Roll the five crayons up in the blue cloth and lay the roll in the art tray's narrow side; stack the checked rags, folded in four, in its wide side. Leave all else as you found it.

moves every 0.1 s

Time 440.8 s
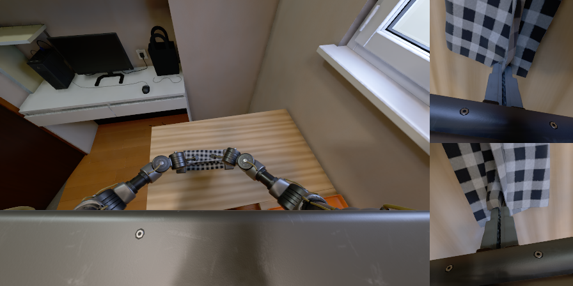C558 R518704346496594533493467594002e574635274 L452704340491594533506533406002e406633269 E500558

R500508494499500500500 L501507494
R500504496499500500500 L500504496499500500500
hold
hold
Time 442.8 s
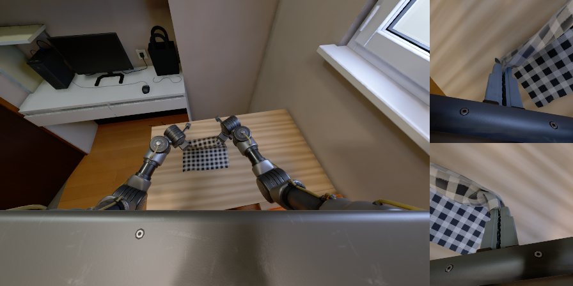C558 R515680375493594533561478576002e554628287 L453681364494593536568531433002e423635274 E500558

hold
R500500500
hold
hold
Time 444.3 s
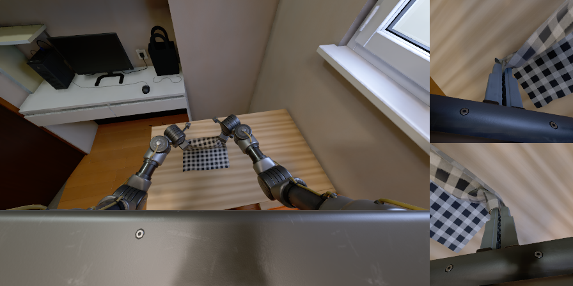C558 R515680375493594532543473586002e556627290 L453680364494593537569531434002e424635275 E500558

R500500501501485495500 L500501500
R499500501501484495500 L501501499
R499501500501484495500
R500501500501483494500
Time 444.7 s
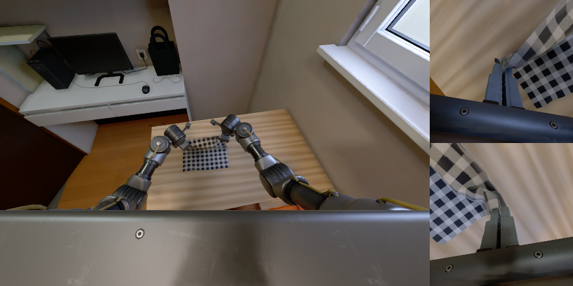C558 R515680376493594532524470592002e557626292 L453680364494593537569531434002e423635275 E500558

R500500501501483494500
R500500501501482494500 L501501499
R500501501501482494500
R500501500501483494500 L500501499
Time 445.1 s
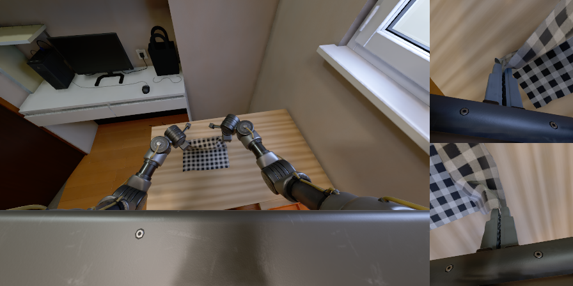C558 R515680376493594532498468595002e559624294 L453681364494593537569531434002e423635275 E500558

R500500500501483494500 L500500499
R500500500501484495500 L500501499
R500501500501484495500
R500501500500484495500 L501501499
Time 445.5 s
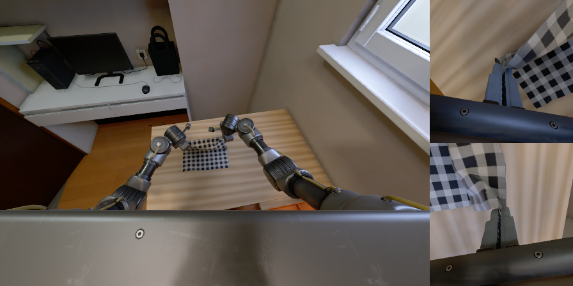C558 R515681376493594532471467590002e561622297 L453681363494593537569531434002e423635274 E500558

R500500500500484494500
R499500500501484495500 L500500499
R499501499501483495500 L499500499
R500501499501483495500 L500501499
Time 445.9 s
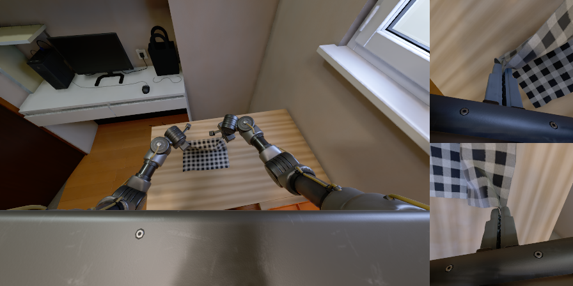C558 R514681376493595531449470580002e562620300 L453681363494593537569531434002e423635274 E500558

R500500499500483494500
R500501499500483494500 L500501499
R499501500500483494500
R499501499501483495500 L500501498
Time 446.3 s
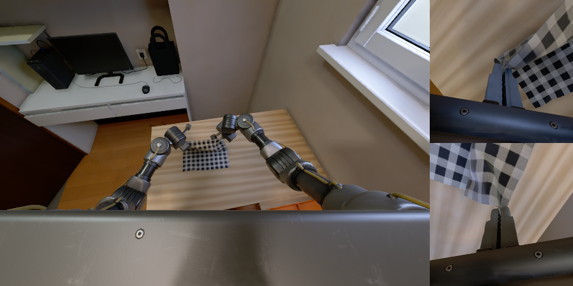C558 R514682376494595530429475565002e563618303 L453682363494593537569531434002e423635274 E500558

R499500499501483495500e502497504 L501501498499500500500
R500501499501483495500
R499502498500483495500 L501501499
R500502498500484495500 L500501499
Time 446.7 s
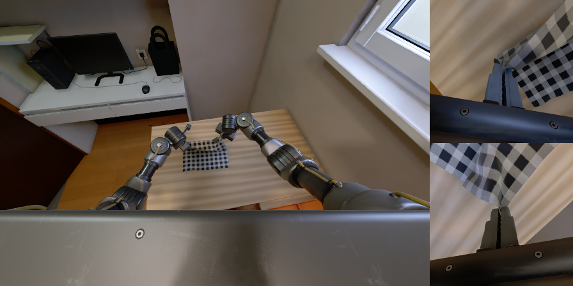C558 R514682376493595530413480546002e564616305 L453682362494593536569530434002e423635274 E500558

R499502499500485495500 L500502498
R499501499501486495500 L500502498
R499502497501487496500 L501503497
R500506494499489497500 L501505494499500499500
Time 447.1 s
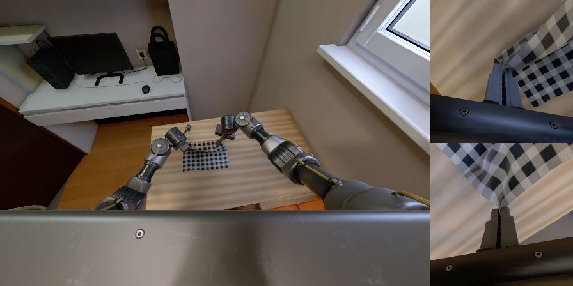C558 R514683375494595529405486527002e565614307 L454683361494593536569530434002e423635273 E500558

R501509491497492497500 L501509490498500499500
R501513487497493497500 L501513486498500500500
R500517483497493497500 L501517483498500500500
R501520480497494498500 L501519481498500500500
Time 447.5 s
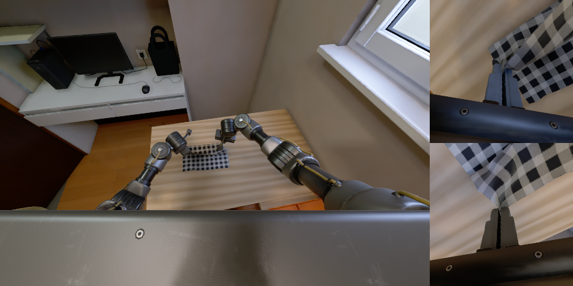C558 R514687371495597525402490518002e564614306 L454687357494594534569528433002e422636270 E500558

R502519481497494498500 L501519482498500499500
R502516484498495498500 L501515486498500499500
R501511489498496499500 L502511489
R500505495499497499500 L501505495499500500500
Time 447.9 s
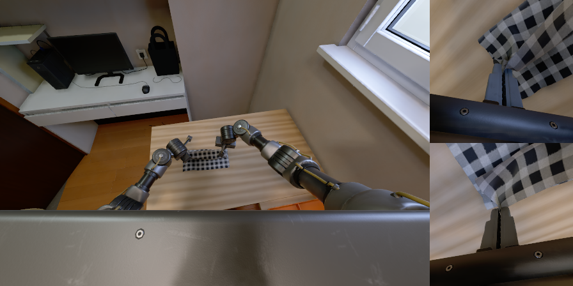C558 R514694364495598521401493510002e565616304 L454694350495595531569526433002e421637266 E500558

hold
hold
hold
hold
R500490505502501501500 L501492506501500500500
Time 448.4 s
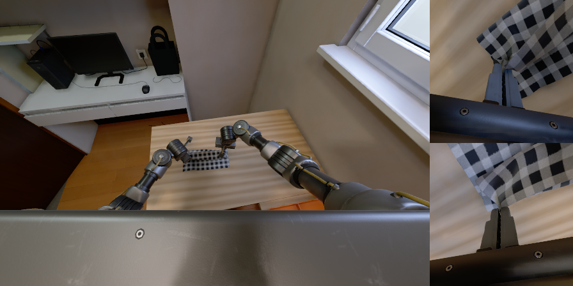C558 R514695363496598521401494509002e565616304 L454695350495595530569525432002e421637266 E500558

R499481511504502502500 L500484513502500500500
R498472517505502503500 L500477521502500501500
R498468520506502503500 L499475524502499501500
R498468521507503504500 L499475524503499501500
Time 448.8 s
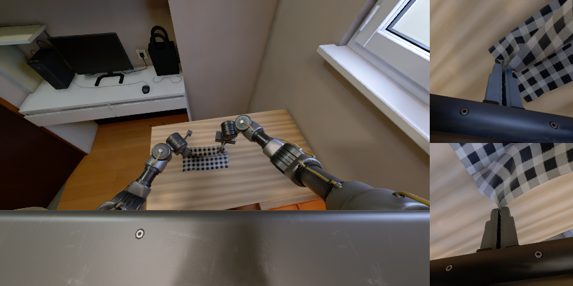C558 R514685369493596528401490511002e567615306 L454687357494594533569528433002e423636271 E500558

R498473519508504504500 L499478521504500501500
R498478518509503505500 L499482518504500501500
R498484519509503505500 L498486517504500500500
R499497519508502504500 L498495518
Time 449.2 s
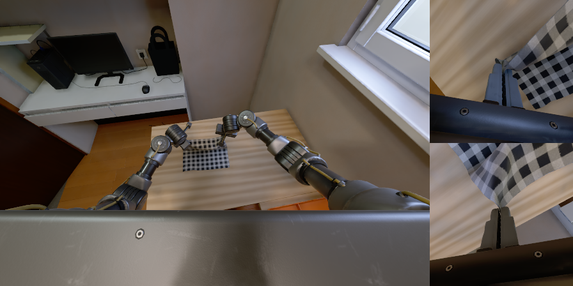C558 R513676376489592538402483514002e571614307 L454680364493593537569531435002e423634276 E500558

R499509520506501503500 L499504519
R500515518505499503500 L499509517
R500515514504499503500 L499508513
R500510507 L499504506
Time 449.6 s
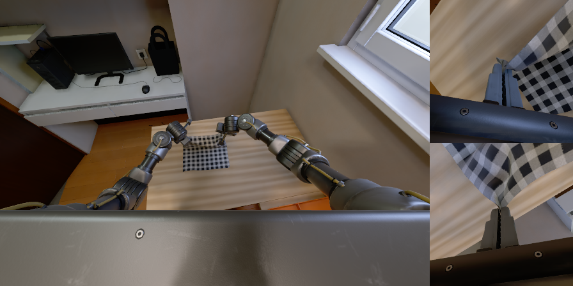C558 R513680384485588545403477513002e572612307 L453682372493592538569532435002e424632281 E500558

L500501501
R500500499501500500500
R500499499
hold
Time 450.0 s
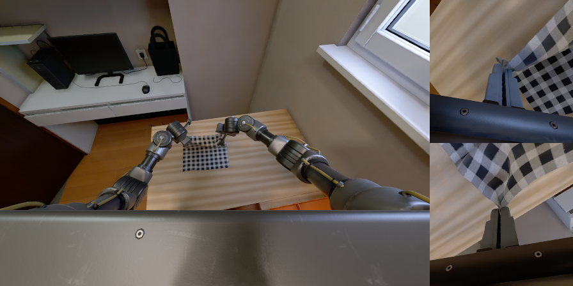C558 R513681385485587547404477512002e572613308 L453682372494592539569532435002e423631282 E500558

hold
hold
R501502492497500498500 L501500493
R502504484495499497500e497504495 L501501485499500500500
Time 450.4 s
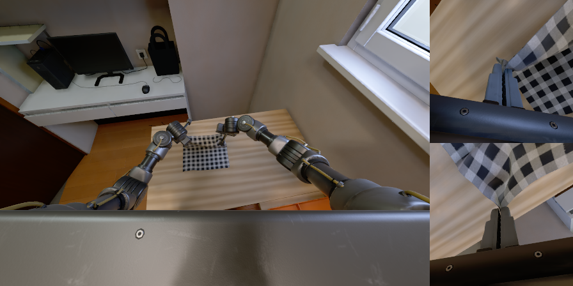C558 R513681384485588545403478513002e572613308 L453682371494592539569532435002e423632281 E500558

R502506476493498496500e496507493 L501502477
R502508472492497495500 L500503474499500500500
R502510474492498495500 L501507473498500500500
R501513477493498496500 L501511477497500500500
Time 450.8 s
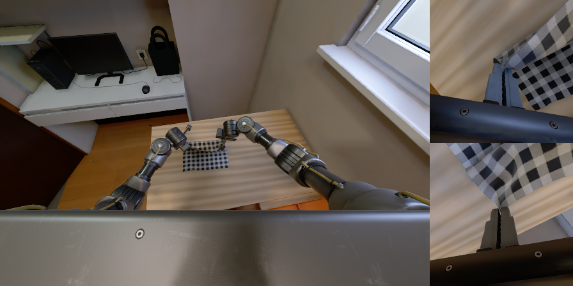C558 R514685374490593536402485512002e571616305 L454684362494593537569531435002e422635274 E500558

R501516480493498497500 L501516480497500499500
R502519480494497497500 L501520480496500499500
R502519480494497497500 L501522480496500499500
R502519479494498497500 L502522480496500500500
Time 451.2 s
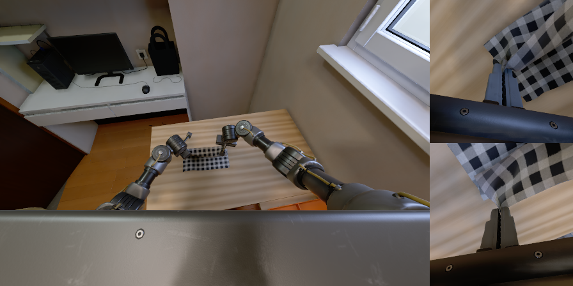C558 R514692365493596527401490509002e569617303 L454691353495595532569527433002e422637268 E500558

R502519479493499497500 L501522478496500500500
R501519479493500498500 L502521477496500499500
R502518480493500498500 L501520479495500498500
R502517481493500498500 L501519480495500499500
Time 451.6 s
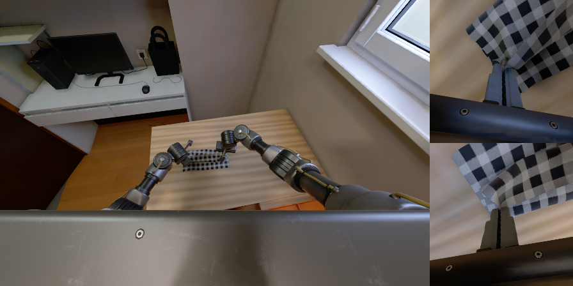C558 R515700357496598518401494509002e566619301 L455700345496596526570522432002e421638263 E500558

R502514483493500498500 L502515483496500499500
R501511486494500498500 L502513485497500500500
R501507490495500498500 L501510490497500500500
R500505492496500499500 L500507493
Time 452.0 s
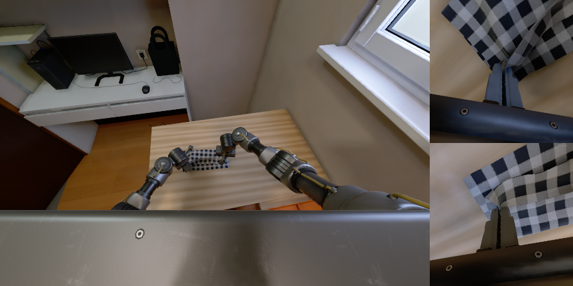C558 R516704352498599510401497510002e563619301 L455705339496597522570519431002e422639260 E500558

L500504496
R500501498499500500500 L500502498499500500500
hold
hold
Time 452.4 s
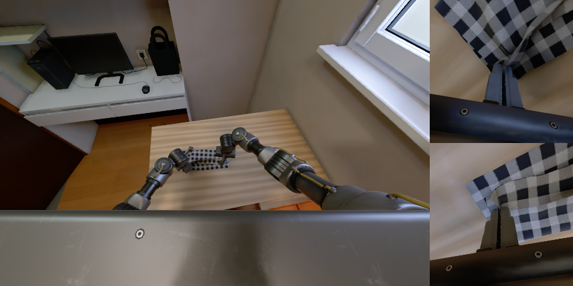C558 R516705350499600507400498510002e562619301 L455707338496598520570517430002e422639260 E500558

hold
hold
hold
L499500500
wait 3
R500497504504500501500 L500497503501500500500
R500492508508500503500 L499493507502500500500
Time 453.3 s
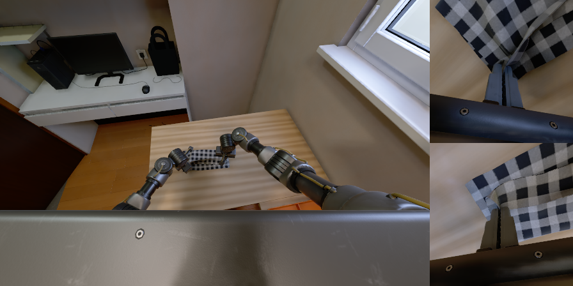C558 R516705351498600509401497510002e563620301 L455706338496598521570517430002e422639260 E500558

R500486511511500504500 L499487512503500500500
R500481515512500505500 L499482516503500500500
R499478517513499505500 L500479519504500501500
R498476519515499505500 L499478521504500501500
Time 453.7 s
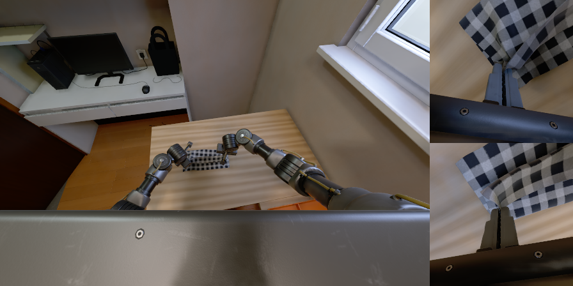C558 R515699356493597523401491509002e572621298 L454701343496597524570520431002e422638263 E500558

R497475521516499506500 L499477523504500501500
R497475523517499507500 L499474526505500501500
R497473525518499508500e527496498 L499473528505500501500
R497474525519499508500e525495499 L499474528505500501500
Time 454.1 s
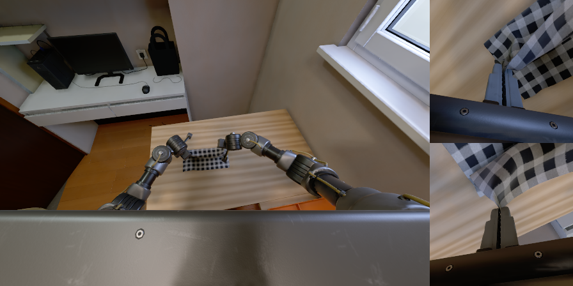C558 R514687366484587546402480504002e583620297 L454690354494595531569526433002e423637269 E500558

R498474525518498508500e521494501 L499476525505499501500
R498475524516498507500 L499479521505499500500
R498478522514498506500 L499484518504500500500
R498483521513499506500 L499488517503501500500
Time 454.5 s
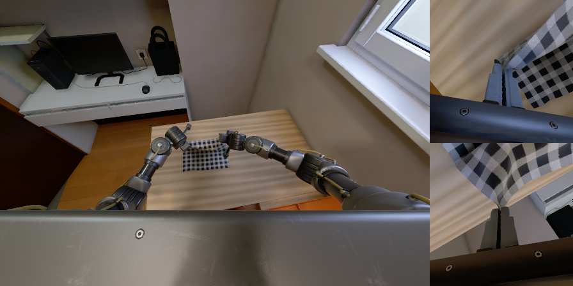C558 R513677375474572564405470495002e589618298 L454681363494593537569531435002e423635274 E500558

R499496521511499505500 L499495518502500501500
R499507522509499503500 L499502518
R499515520508499502500 L498507515
R499516515507499502500 L498508510
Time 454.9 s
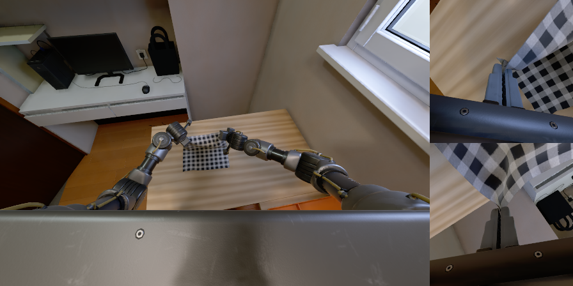C558 R513678384470562573406466490002e587617299 L453681370493592539569532435002e423632280 E500558

R500513500506500502500 L499506499
R501508487506500502500 L500503488499500499500
R503505476505500502500 L501502478
R503505472504500502500 L502502474499500500500
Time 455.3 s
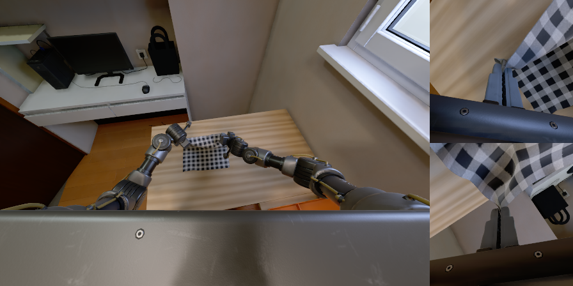C558 R513683381468555577407465487002e587621295 L453683367494592538569531435002e423633278 E500558

R503509473 L501508473498500500500
R501513476 L501513476497500500500
R501516480 L501518478496500499500
R502518482 L501522478496500499500
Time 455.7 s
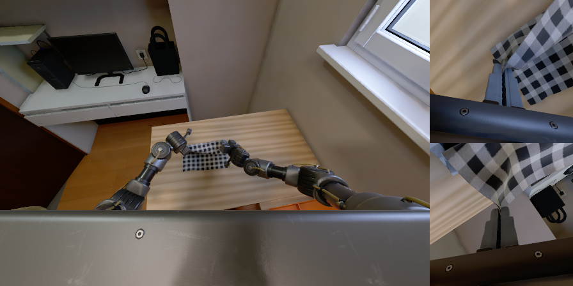C558 R514687371468553578408464486002e589624289 L454687357494594534569529434002e422636270 E500558

R502516485 L501520482496500499500
R501511489501500500500 L501514487
R500506494 L501507493498500500500
hold
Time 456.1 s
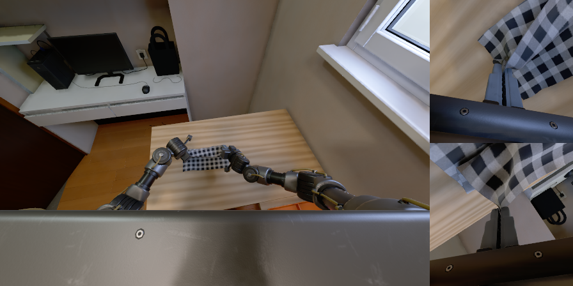C558 R515692366468553579408464486002e588627286 L454694351495595531569526433002e421637267 E500558

hold
hold
hold
hold
hold
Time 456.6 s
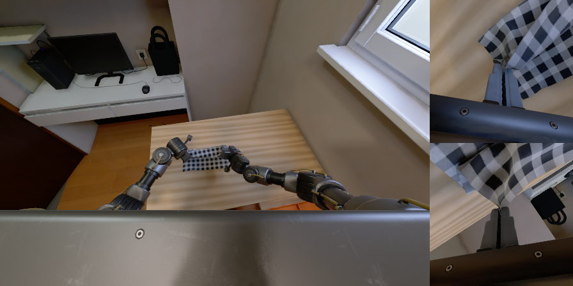C558 R514692366468553579408464486002e588627286 L454694351495595530569525433002e422637267 E500558

R500503497 L500504497
R500507493 L500508492498500500500
R501512487 L500512486497500499500
R501514482 L501515483497500499500
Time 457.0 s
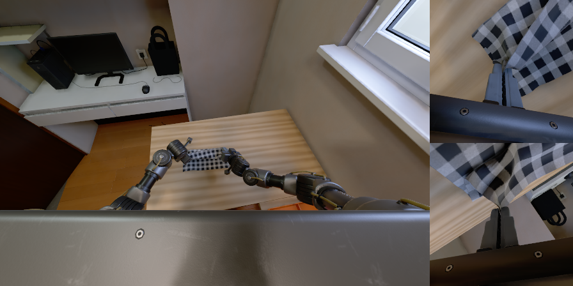C558 R515696363468553579408464486002e588628284 L454697348495596528570523432002e422638265 E500558

R502515480 L501517481497500499500
R502515481 L501517481496500500500
R502514481 L501515482496500499500
R502511482 L501513483497500499500
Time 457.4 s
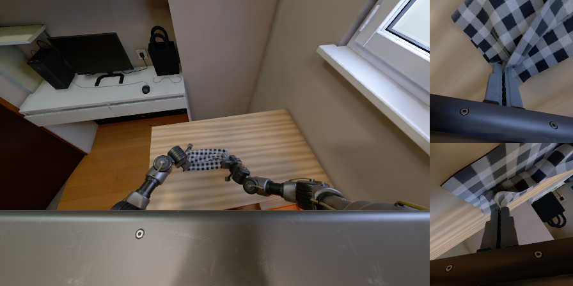C558 R515701356468552579408464486002e587631279 L455703341496597523570520431002e422639261 E500558

R502508485 L501510486498500500500
R501506488 L500507489498500500500
R500503493 L500504494
hold
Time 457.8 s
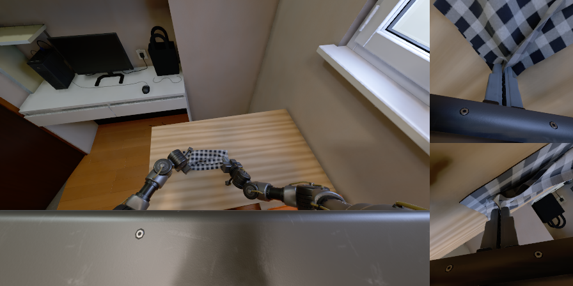C558 R516703351468552579408464486002e587632276 L455707337496598521570517430002e422639258 E500558

R500500500
L500500500
hold
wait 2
R500496498499500500500
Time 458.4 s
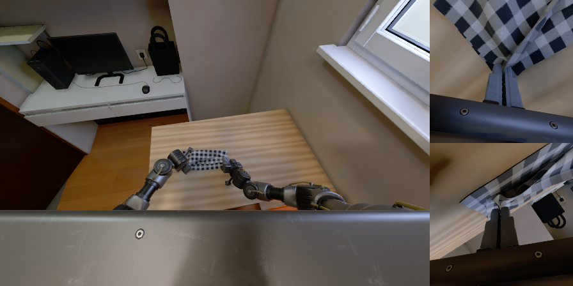C558 R516703351468552579408464486002e587632276 L455706336496598521570517430002e422639258 E500558

R501491497
R501485495498500499500 L500500499
R502481493
R502482493
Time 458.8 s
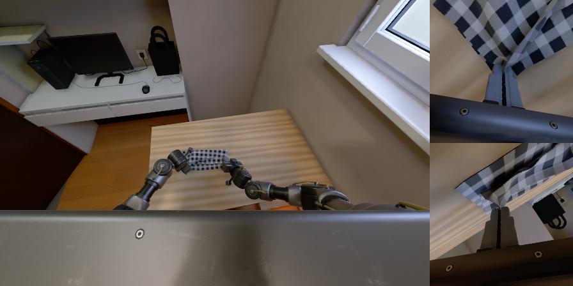C558 R516698349468555578407465487002e592631276 L455707336496598521570517430002e422639258 E500558

R502486494499500500510 L500500499
R501491496498500500508
R500495498499500500518 L500500499
R500498499 L500500499
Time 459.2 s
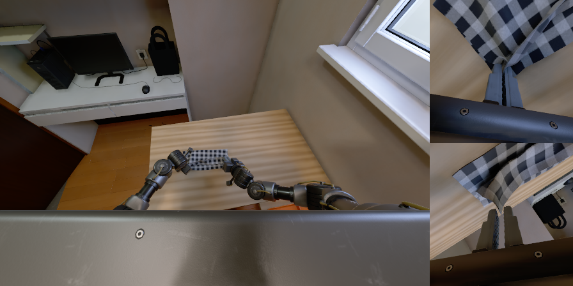C558 R517694347469556577407465488009e595630276 L455707336496598521570517430002e422639258 E500558

R500499499499500499520
R501499498 L500500499
R501498498499500500500 L501500499500500500510
R500496497498501501500 L500500499500500500507
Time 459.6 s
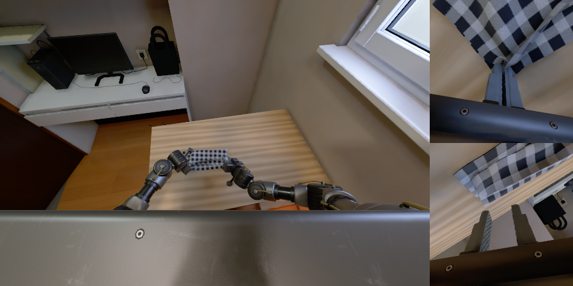C558 R517693346469557576407465488030e596629276 L455707336496598521570517430002e421639257 E500558

R500493497495502502504 L500500499500500500514
R501492497493503502500 L499500499
R502490497493504502500 L499500499500500500516
R502490497492505503500 L499499499
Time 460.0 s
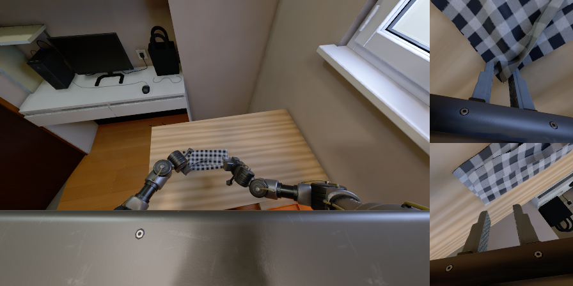C558 R518690345470562572408462495034e598628276 L455707335496598521570517430024e421639257 E500558

R501491498492505503503 L498498498
R500493498491506503500 L498495497500499499500
R500495499490508504500 L496491496501498499503
R500497499488510505500 L495484493501497499500
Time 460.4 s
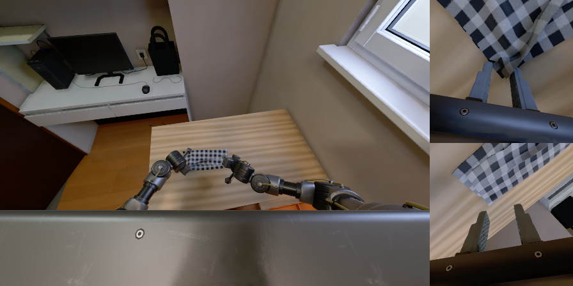C558 R518687344473570567410458508037e599628276 L454705334497598521571517431027e421640255 E500558

R500497498488511505500 L494479492501497499500
R500498498488510505500 L495476491502497499500
R500498498489510505503 L494476492502496499503
R500498499490509504500 L495481493501496499500
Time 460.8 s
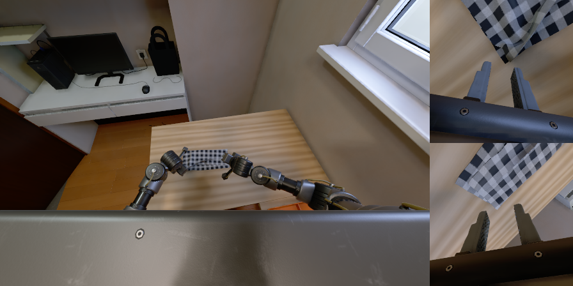C558 R518686344477578558416454528037e597629275 L451695331497597523574518435030e423641248 E500558

R500500498492507503500 L497487495501497499500
R500500500495504502500 L498494498
L499498500
L500500500
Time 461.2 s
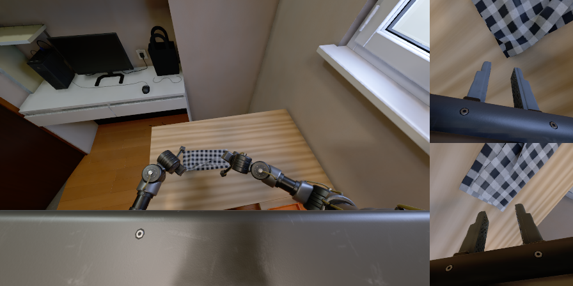C558 R518686343478582553419454538040e594631273 L450692330498597524576517437030e425641245 E500558

hold
hold
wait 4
R499500500
hold
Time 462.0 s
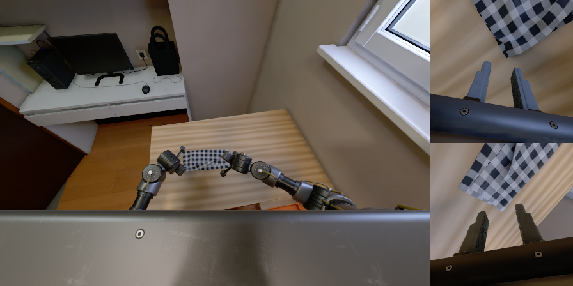C558 R518686343478582553419454537040e594631273 L450692330498597524576517437030e425641245 E500558

hold
hold
Re505495509
Re510487521
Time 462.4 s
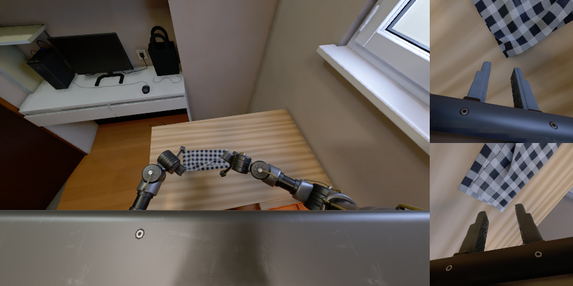C558 R517686344478582553419454537040e595631274 L450692330498597524576517437030e425641245 E500558

Re512481529
Re511479532
R500500500e508478532
Re506477532
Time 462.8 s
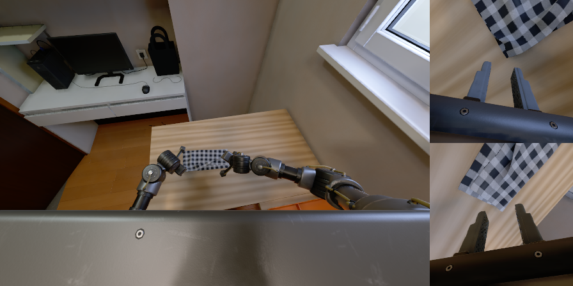C558 R518686344479582554419454537040e599623286 L450692330498597524576517437030e425642245 E500558

Re503476531
Re501476531
Re498475531
R500500500499501501500e496479526
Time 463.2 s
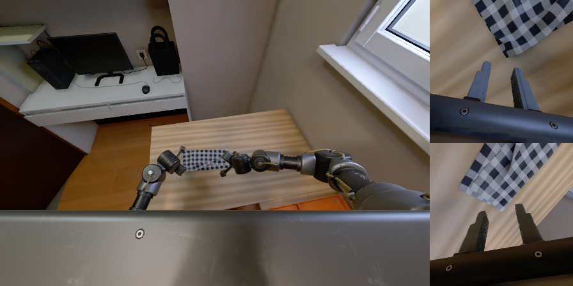C558 R518686344479582554419454537040e600613299 L450692330498597524576517437030e425641245 E500558

R500500500498504502500e497490512
R499500500497506503500
R498500500497508504500
R498501501497509504500
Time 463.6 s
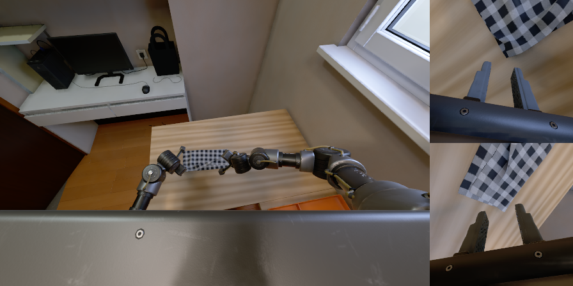C558 R517686344480583552425452546040e598611301 L450692330498597524576517437030e425641245 E500558

R498501502496510504500
R497500503496510505500
R496501502495511506500
R496501502495512506500
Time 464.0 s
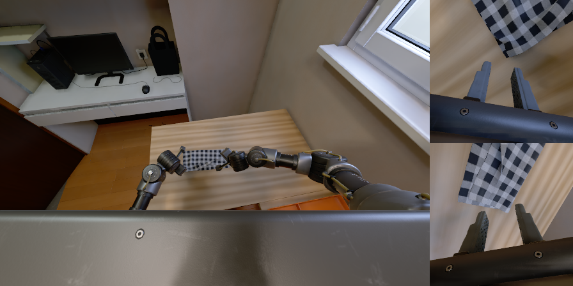C558 R516687345481584550437450560040e597614299 L450692329498597524576517437030e425641245 E500558

R496501502495513506500
R495500503496513506500
R495501503495513506500
R494501504495513506500
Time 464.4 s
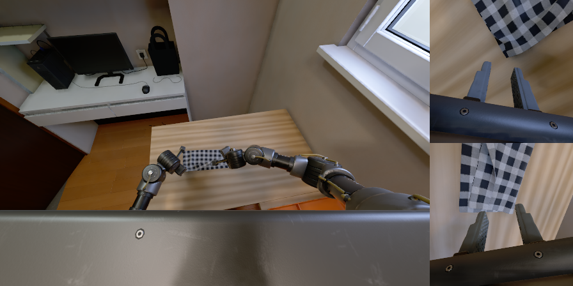C558 R514687346483586547454450573040e593619296 L450692330498597524576517437030e425641245 E500558

R494501504495514506500
R494501504495514506500
R494501503494514507500
R494501503494515507500
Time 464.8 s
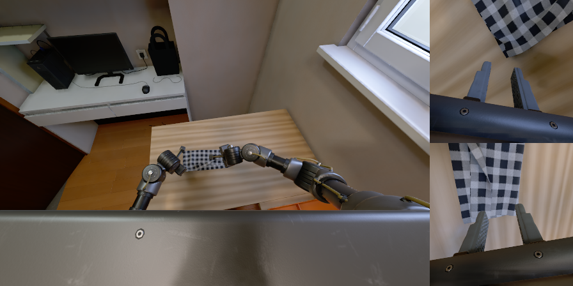C558 R512687347484588545471453583040e588623293 L450692330498597524576517437030e425641245 E500558

R493501503494515507500
R493501504495514507500
R493501504495514507500
R494501503495514506500
